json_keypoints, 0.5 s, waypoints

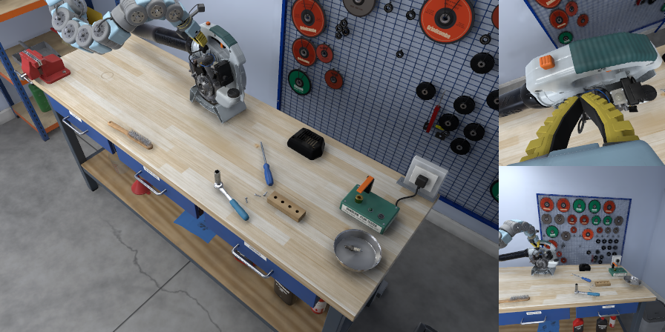R 483 424 311, -3 55 -83, 100 6 0, 0. Base. Camera 1727 -374 1150, -53 44 -73, 65 76 -1
{"arm": {"points": [486.8, 358.1, 411.1, 472.7, 423.5, 311.0, 492.7, 424.8, 311.0]}, "base": [0.0, 0.0, 0.000]}

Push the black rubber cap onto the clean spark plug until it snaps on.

{"arm": {"points": [486.1, 361.7, 410.7, 472.1, 424.8, 309.1, 492.1, 426.1, 309.1]}}
